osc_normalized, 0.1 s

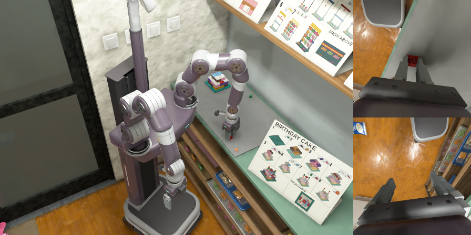R 326 -254 965, 0 0 -100, 0 100 0, 94. L 282 297 846, 1 0 -100, 10 100 0, 24. Base. Camera 821 -866 2231, -44 56 -70, 80 60 -2

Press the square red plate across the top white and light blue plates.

[0.000, 0.000, 0.000, 0.000, 0.000, 0.000, -1.00, -0.007, 0.012, 0.056, 0.000, 0.000, 0.000, 0.72, 0.000, 0.000, 0.000]
